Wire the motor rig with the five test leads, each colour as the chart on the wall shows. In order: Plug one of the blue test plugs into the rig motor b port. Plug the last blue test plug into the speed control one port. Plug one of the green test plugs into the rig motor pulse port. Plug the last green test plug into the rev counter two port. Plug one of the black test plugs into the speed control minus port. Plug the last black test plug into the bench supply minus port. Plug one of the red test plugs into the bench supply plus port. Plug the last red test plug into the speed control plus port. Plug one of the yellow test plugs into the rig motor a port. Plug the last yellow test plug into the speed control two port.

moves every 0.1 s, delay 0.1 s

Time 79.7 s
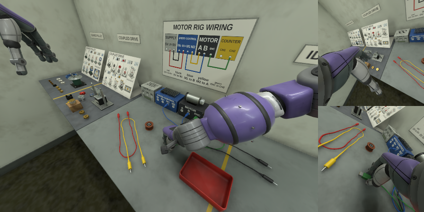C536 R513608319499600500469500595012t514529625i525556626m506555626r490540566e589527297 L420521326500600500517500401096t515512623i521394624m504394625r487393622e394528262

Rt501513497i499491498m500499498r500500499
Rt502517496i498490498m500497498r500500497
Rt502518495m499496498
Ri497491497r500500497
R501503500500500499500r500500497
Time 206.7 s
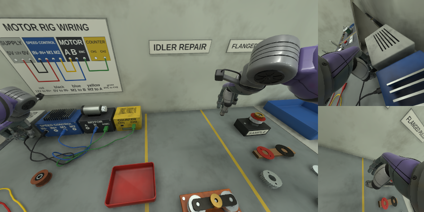C536 R562564329500600500534500594026t515526624i523567625m506567625r490540566e618522266 L354600327500600500599500517015t515469624i525439626m507438625r490459562e392532259

Lt500503500i499497499
hold
L500497499
L500486496500498500500
L501474492500495500500
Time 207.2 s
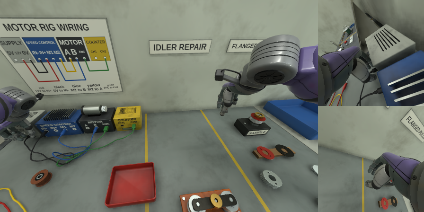C536 R562564329500600500534500594026t515526624i523567625m506567625r490540566e618522266 L354599326500600500599500517024t515473624i524434625m507433626r490460566e392532258

L502471484500489500500e495483491
L502475476500484500500
L502481471500481500500
L502487469500480500500
L502492469499481500500
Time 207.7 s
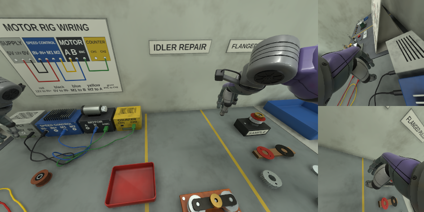C536 R562564329500600500534500594026t515526624i523567625m506567625r490540566e618522266 L355587315500600501591500542024t515473624i524434625m507433626r490460566e388525252

L502495468499481500500
L502497468500480500500
L503500468500480499500
L503503467499480499500e494501483
L502504468499480500500e494501484
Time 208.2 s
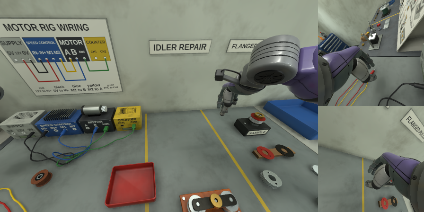C536 R562564329500600500534500594026t515526624i523567625m506567625r490540566e618522266 L356585298500600501570500572024t515473624i524434625m507433626r490460566e384526243

L502506470500480500500e494503484
L502509472500482499500
L502511479499486499500
L501512485499490500500
L500509492500495500500
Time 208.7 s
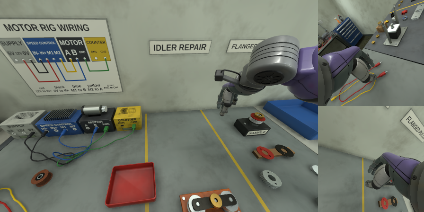C536 R562564329500600500534500594026t515526624i523567625m506567625r490540566e618522266 L357589284500600500544500590024t515473624i524434625m507433626r490460566e380528235

L500504497500498500500
L500501499
L500501499
hold
hold
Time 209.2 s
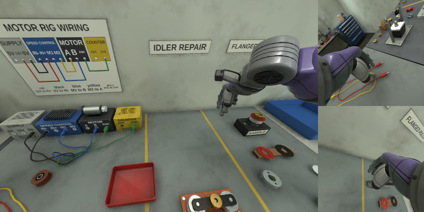C536 R562564329500600500534500594026t515526624i523567625m506567625r490540566e618522266 L357591282499600500541500591024t515473624i524434625m507433626r490460566e380529233

hold
L499513500
L499526500500502500500
L498531500
L499531501
L499525500
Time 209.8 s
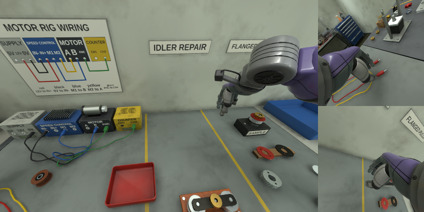C536 R562564329500600500534500594026t515526624i523567625m506567625r490540566e618522266 L357600282499600500543500590024t515473624i524434625m507433626r490460566e380532235

L500517500
L500510500
L500505500
L500502500t500499500
L500502500500501500500
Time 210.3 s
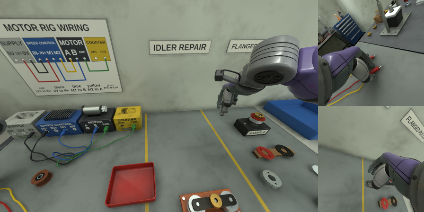C536 R562564329500600500534500594026t515526624i523567625m506567625r490540566e618522266 L357609282499600500543500590024t515473624i524434625m507433625r490460566e381535237

hold
Lm499501500
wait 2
Lt500495500i500504500m500505500
hold
Li500504500m501505500
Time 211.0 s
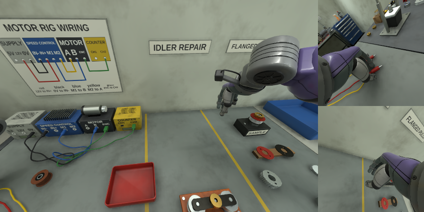C536 R562564329500600500534500594026t515526624i523567625m506567625r490540566e618522266 L357609282499600501543500590021t515472625i524436625m506436625r490460566e381535237

Lt500494500i500505500m500505500
Lm500505500
Lt500493500i500505500m500505500
L499503498t500492499i500505500m500505500
Lt500491499i500505500m500505500
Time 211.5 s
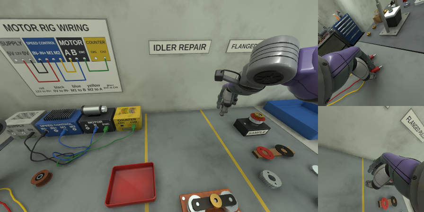C536 R562564329500600500534500594026t515526624i523567625m506567625r490540566e618522266 L357609282499600501543499590011t515469626i524442625m506444625r490460566e380535237

Lm500505500
Lt501491498i499502499m500502499
Lt501487496i498504498m500503497r500499498
Lt501481494i498508497m499507496r500500497
Lr500500497
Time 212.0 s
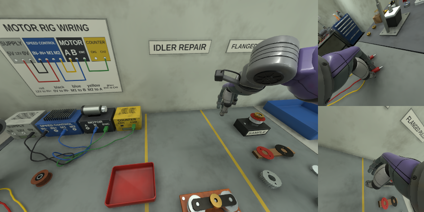C536 R562564329500600500534500594026t515526624i523567625m506567625r490540566e618522266 L357609282500600501543499590007t515467625i524444626m506446625r490459565e380535236

Lr500500497
L499502498r500500497
L500499499r500500497
L500492499e500493500
L501482500r500499497
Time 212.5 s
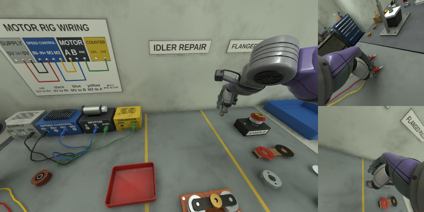C536 R562564329500600500534500594026t515526624i523567625m506567625r490540566e618522266 L357608282500600500543500590006t514467625i524445626m506447626r490460560e381535236

L505473503500505500500
L509467506500512500500
L512467509500516500500r500499498
L515473510499518500500
L515481510499518500500
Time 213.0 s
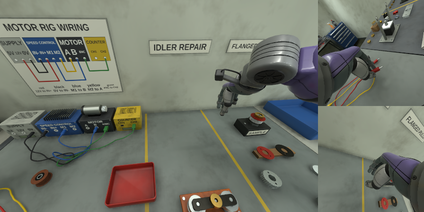C536 R562564329500600500534500594026t515526624i523567625m506567625r490540566e618522266 L361593285499600501559500581006t514467625i524444626m506447626r490458556e380529233

L515485511500518500500
L516489511500518499500
L516491511500518499500
L516493511500518500500
L516495511500518500500e501494500
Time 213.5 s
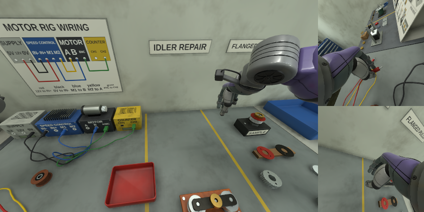C536 R562564329500600500534500594026t515526624i523567625m506567625r490540566e618522266 L370586290500600500583500556006t514467625i524444626m506447626r490458556e380527232

L516496511500518500500
L516497511500518500500
L515499510500517500500
L513500509500516499500
L509500506500512499500
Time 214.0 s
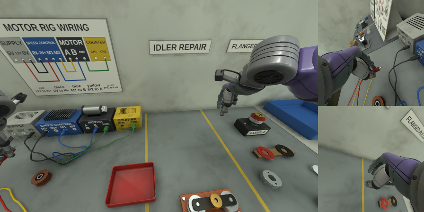C536 R562564329500600500534500594026t515526624i523567625m506567625r490540566e618522266 L378584296499600500597501525006t514467625i524444626m506447626r490458556e380525232

L504500502
hold
L500500500500500500500
hold
B500501500
B500506499
B500512497
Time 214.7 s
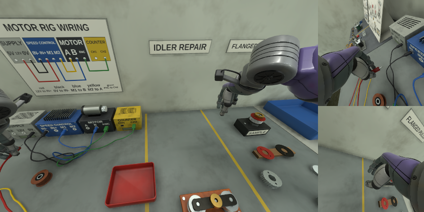C536 R562564329500600500534500594026t515526624i523567625m506567625r490540566e618522266 L380584297500600500598500518006t514467625i524444626m506447626r490458556e380525232

L498501500 B500518495
B500523494
B500528493
B501531492
B501534491
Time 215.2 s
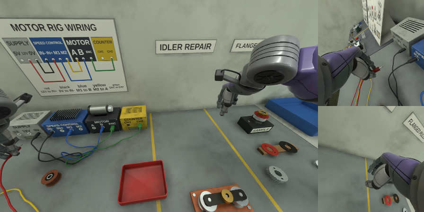C536 R562564329500600500534500594026t515526624i523567625m506567625r490540566e619522267 L380584297500600500598500518006t514467625i524444626m506447626r490458556e381525232

B500535491
B500535491
B501533491
B501532491
B500528493
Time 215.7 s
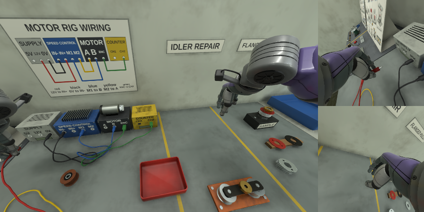C536 R562564329500600500534500594026t515526624i523567625m506567625r490540566e620522267 L380584297500600500598500518006t514467625i524444626m506447626r490458556e382525232

B500525494
B500520495
B500514496
B500508498
hold
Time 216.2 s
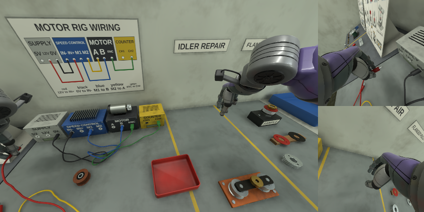C536 R562564329501600500534500594026t515526624i523567625m506567625r490540566e619522266 L380584297500600500598500518006t514467625i524444626m506447626r490458556e381525232

hold
hold
hold
hold
hold
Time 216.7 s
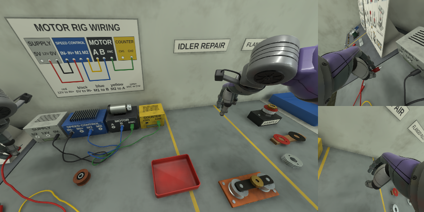C536 R562564329500600500534500594026t515526624i523567625m506567625r490540566e618522266 L380584297500600500598500518006t514467625i524444626m506447626r490458556e380525232

hold
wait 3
L499510509500499500500
L497522518500497500500
L496528524500496500500
L496529526500496500500
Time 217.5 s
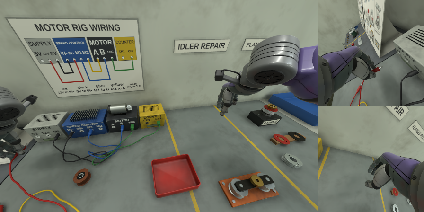C536 R562564329500600500534500594026t515526624i523567625m506567625r490540566e618522266 L379589301500600500598500520006t514467625i524444626m506447626r490458556e381526236

L496524526500497500500
L496515523
L497507520e509501518
L497502516e508498515
L498500512
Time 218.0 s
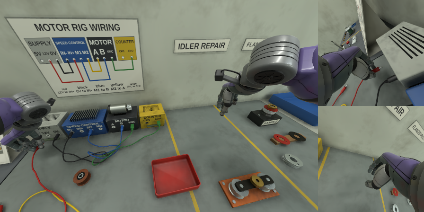C536 R562564329500600500534500594026t515526624i523567625m506567625r490540566e618522266 L377599314500600499597500524006t514467625i524444626m506447626r490458556e387529250

L498499509
L499499507
L499500505
L499500504
L499500503
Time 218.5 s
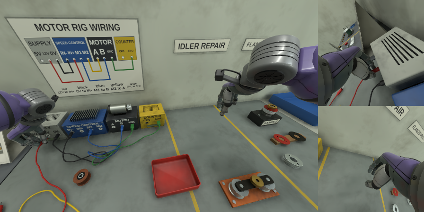C536 R562564329500600500534500594026t515526624i523567625m506567625r490540566e618522266 L376599319500600500597500524006t514467625i524444626m506447626r490458556e389529254

L500500502
hold
hold
L500500503
L499500505
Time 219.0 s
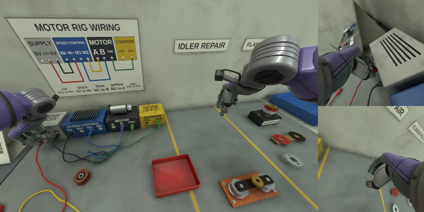C536 R562564329500600500534500594026t515526624i523567625m506567625r490540566e618522266 L376599320500600500597500524006t514467625i524444626m506447626r490458556e390529255

L500500506
L501500507501500500500
hold
hold
hold
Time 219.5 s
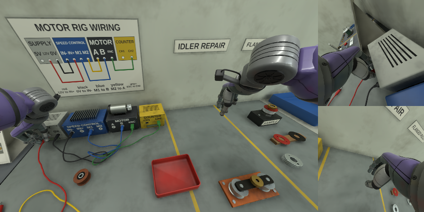C536 R562564329500600500534500594026t515526624i523567625m506567625r490540566e618522266 L376600322500600500597500525006t513466625i524444626m506447626r490458556e391529257

hold
L500500501t503484496i499506498m500505498r500499501
L500500499t502491498i499501499m500500499r500501504
L501502498t502500498i500496499m501494499r500503507
L501503498t501503499i500495499m500492499r500502507
Li500495499m500493499r500501506
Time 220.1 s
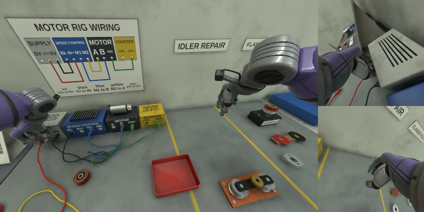C536 R562564329500600500534500594026t515526624i523567625m506567625r490540566e618522266 L376600321500600500597500524008t514466625i524442626m506444626r490459560e390529256

Lt500503500i500497500m500496500
L500501500t500501500m500499500
Li500500501
L500500500
hold
